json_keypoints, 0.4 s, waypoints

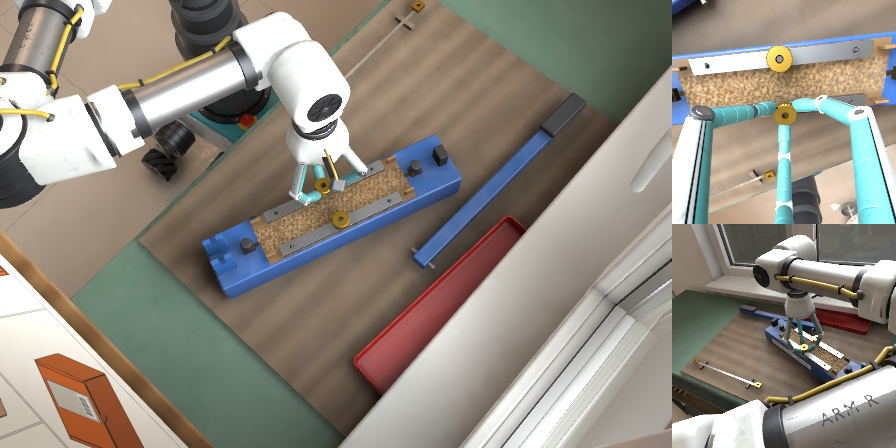R 496 -250 98, 0 0 -100, -91 -42 0, 20, tips 0 -16 198, 16 8 199, -13 8 199. Base. Camera 818 -594 1136, -24 27 -93, 82 57 -5
{"arm": {"points": [496.6, -250.4, 218.0, 514.3, -241.9, 97.9, 477.7, -259.0, 98.1], "thumb": [0.0, -15.9, 198.3], "index": [16.4, 8.0, 199.3], "middle": [-13.1, 8.3, 198.6]}, "base": [0.0, 0.0, 0.000]}

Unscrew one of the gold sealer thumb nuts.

{"arm": {"points": [496.7, -252.1, 218.9, 509.4, -235.8, 98.8, 482.5, -268.7, 99.0], "thumb": [0.0, -17.0, 198.3], "index": [17.3, 8.3, 199.4], "middle": [-14.7, 9.2, 198.8]}, "base": [0.0, -0.1, 0.000]}
